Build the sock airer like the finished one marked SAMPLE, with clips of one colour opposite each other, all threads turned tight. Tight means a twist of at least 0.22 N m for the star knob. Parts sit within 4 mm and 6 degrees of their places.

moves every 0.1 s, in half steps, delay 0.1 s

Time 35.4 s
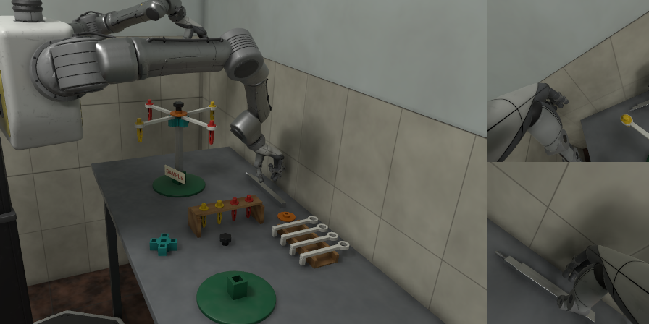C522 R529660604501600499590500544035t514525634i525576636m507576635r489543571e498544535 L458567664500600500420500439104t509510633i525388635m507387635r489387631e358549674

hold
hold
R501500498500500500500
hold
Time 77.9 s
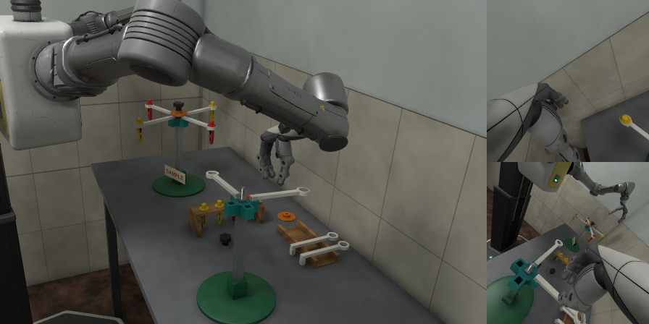C522 R522597475501600503443498582023t515531634i526570635m507570635r489543571e472520412 L458567663500600500420500439104t509510633i525388635m507387635r489387631e358550673

R504524548499442502500e575512566
R507538556498430499500
R509542557498424499500
R509546553498424499500
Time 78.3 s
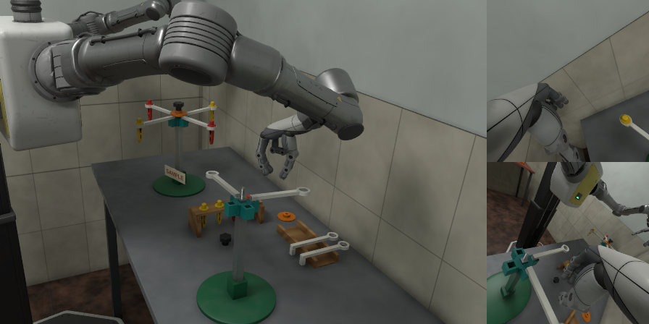C522 R524600485500600503414498552023t515531634i526570635m507570635r489543571e486523424 L459567663500600500420500439104t509510633i525388635m507387635r489387631e359550673

R513546548498424499500
R516546545499424497500
R521546541499424497500
R523546535498422499500e545524598
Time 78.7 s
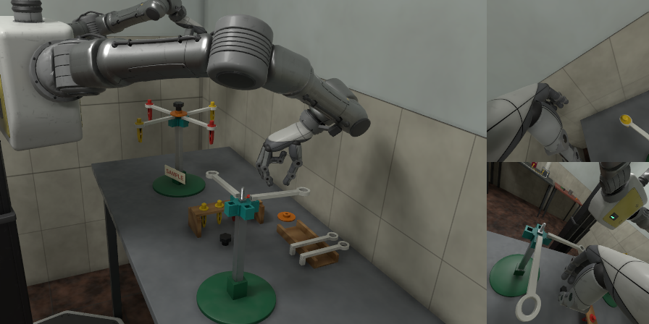C522 R528612497499600502401499489023t515531634i526570635m507570635r489543571e503530448 L458567663500600500420500439104t509510633i525388635m507387635r489387631e358550673

R527546532498422499500e536520594
R531544528499424497500e527520583
R534544522500424496500e521518574
R536546517500424496500e515514567
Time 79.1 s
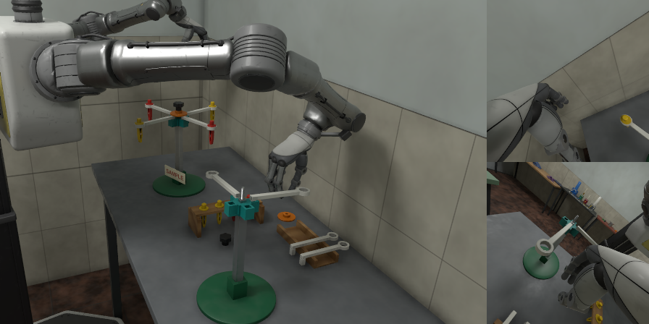C522 R534622503498600500419498442023t515531634i526570635m507570635r489543571e508533462 L458567664500600500420500439104t509510633i525388635m507387635r489387631e358550673

R541546512499424497500
R544546510501422498500
R548546505502422496500
R551546500502424496500
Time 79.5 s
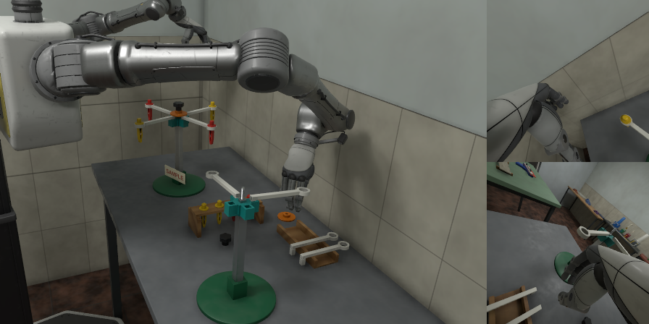C522 R543632506498600500465499406023t515531634i526570635m507570635r489543571e511536474 L458567664500600500420500439104t509510633i525388635m507387635r489387631e358550673

R553546496502424496500
R557546491502426496500
R551552491502436496500
R536566490502454496500
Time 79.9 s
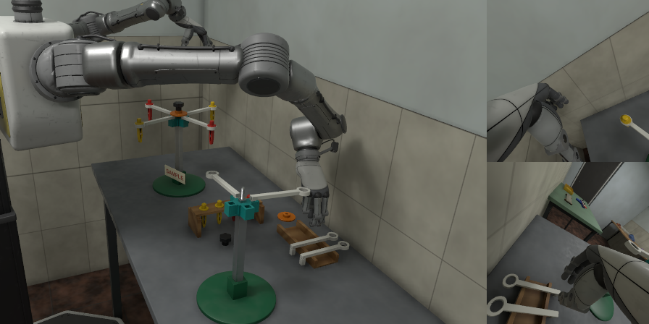C522 R555643506498600499521500402023t515531634i526570635m507570635r489543571e511539476 L458567664500600500420500439104t509510633i525388635m507387635r489387631e358550674

R521568492502472496500
R509558495502486496500
R501538498
R498516499
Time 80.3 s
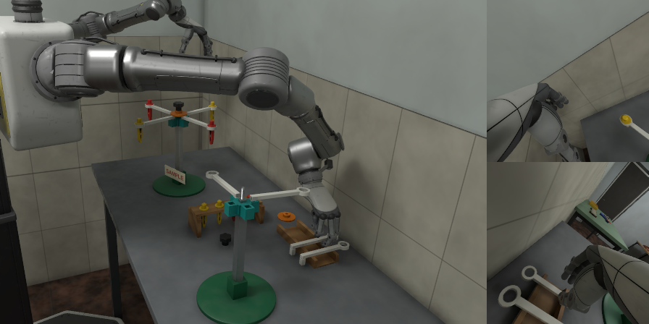C522 R561657505499600499544500410023t515531634i526570635m507570635r489543571e512546478 L458567664500600500420500439104t509510633i525388635m507387635r489387631e358550674

hold
hold
hold
hold
